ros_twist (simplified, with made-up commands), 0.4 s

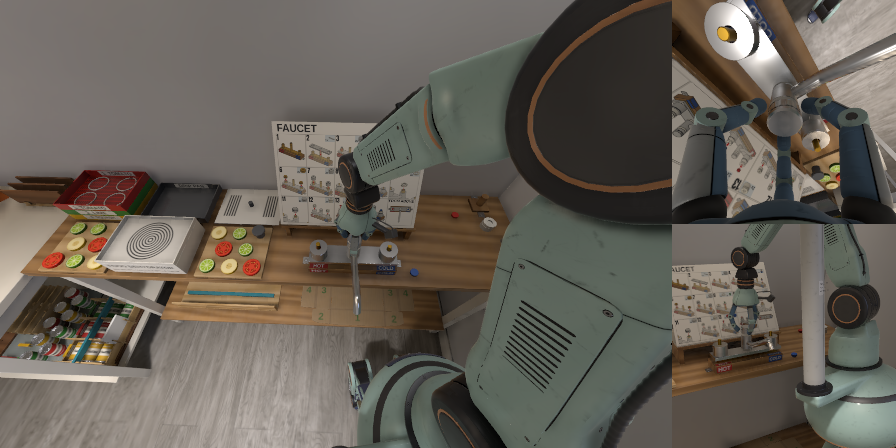R 359 114 138, -1 0 -100, -27 96 0, 46, tips 0 -31 146, 27 15 147, -27 16 147. Base. Camera 43 202 689, 56 -7 -82, -12 -99 0

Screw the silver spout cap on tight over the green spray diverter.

twist: {linear: {x: 0.000, y: 0.000, z: 0.000}, angular: {x: 0.00, y: 0.00, z: 0.07}}
gripper: {position: 0.039}
thumb: {thumb_x: 0.000, thumb_y: 0.014, thumb_z: 0.000}
index: {index_x: -0.012, index_y: -0.007, index_z: 0.000}
middle: {middle_x: 0.009, middle_y: -0.006, middle_z: 0.000}
cmd_vel: {linear: {x: 0.000, y: 0.000}, angular: {z: 0.000}}
